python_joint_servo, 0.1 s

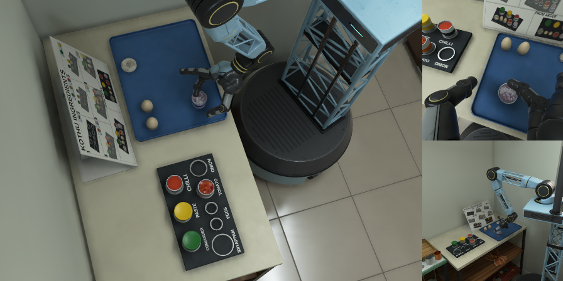R joints 5 76 -3 136 -3 -74 92, 532 -56 105, 67 -5 -74, -8 -100 0, 64, tips 0 -45 176, 30 126 156, 0 42 178, -30 126 155. Torso joints 826. Camera 1029 518 1702, -25 -26 -93, -81 59 6
arm.servo_j([0.086, 1.328, -0.046, 2.369, -0.049, -1.297, 1.605])
arm.gripper.move(0.064)
arm.move_thumb(0.000, -0.045, 0.176)
arm.move_index(0.030, 0.126, 0.156)
arm.move_middle(0.000, 0.042, 0.178)
arm.move_ring(-0.030, 0.126, 0.155)
torso.move(0.826)

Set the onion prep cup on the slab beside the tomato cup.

arm.servo_j([0.136, 1.362, -0.076, 2.383, -0.077, -1.346, 1.613])
arm.move_index(0.030, 0.126, 0.155)
arm.move_ring(-0.030, 0.126, 0.156)
